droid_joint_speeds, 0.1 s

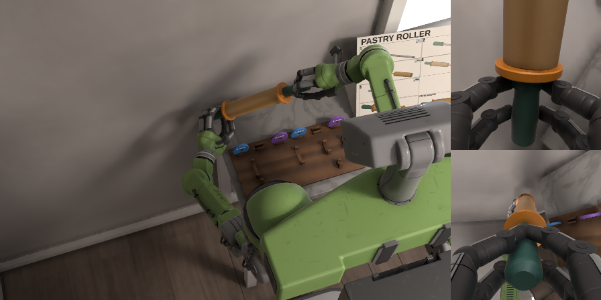R joints 0 -29 96 53 72 -108 154, 555 -44 346, 40 61 -69, -16 -69 -70, 0, tips 19 -4 145, 18 5 145, -18 4 143, -18 -6 144. L joints 13 6 26 34 128 -59 -60, 682 150 130, 84 -55 0, -39 -60 -69, 22, tips 19 20 145, 18 -18 146, -18 -19 146, -18 19 146. Torso joints 813. Base. Camera -333 400 1710, 48 -12 -87, -30 -95 -3

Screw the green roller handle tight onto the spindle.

[-0.03, 0.02, -0.06, 0.06, -0.04, -0.01, -0.21, 0.90, 0.000, -0.140, 0.039, 0.000, 0.191, 0.061, 0.000, 0.171, 0.051, 0.000, -0.172, 0.051, 0.00, 0.00, 0.00, 0.00, 0.00, 0.00, 0.00, 0.94, 0.000, 0.000, 0.000, 0.000, 0.000, 0.000, 0.000, 0.000, 0.000, 0.000, 0.000, 0.000, 0.000, 0.000, 0.000, 0.00]
